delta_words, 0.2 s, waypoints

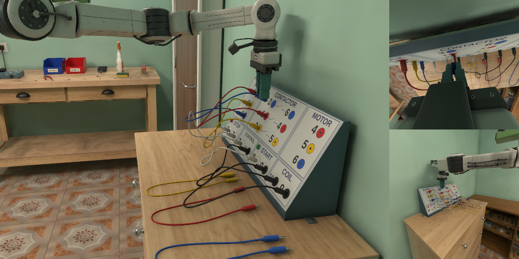R 201 226 956, 4 100 1, 20 0 -98, 11. Base. Camera 451, 0 33 94, 100 -1 0

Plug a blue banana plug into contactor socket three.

R right 5 down 2 away 2 tipleft 1 close 11 B500500500
